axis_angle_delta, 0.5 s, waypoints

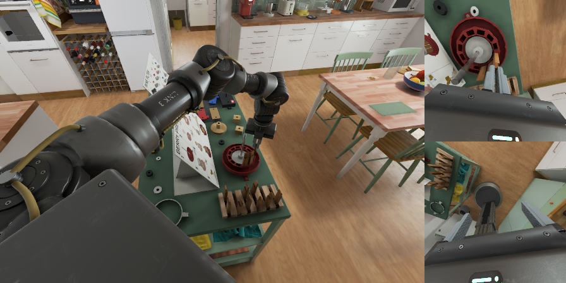R 321 -216 494, 0 0 -100, 0 -100 0, 110. L 651 233 151, 0 0 -100, 32 -95 0, 5. Base. Head 38 46. Camera 113 50 735, 54 43 -72, 62 -78 0

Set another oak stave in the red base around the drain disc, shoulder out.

right position: 0.0 0.0 0.0
left position: 0.0 0.0 -1.8; rotation: 0.05 1.00 -0.07 0.2; gripper: 0.0
base: 0.0 0.0 0.0
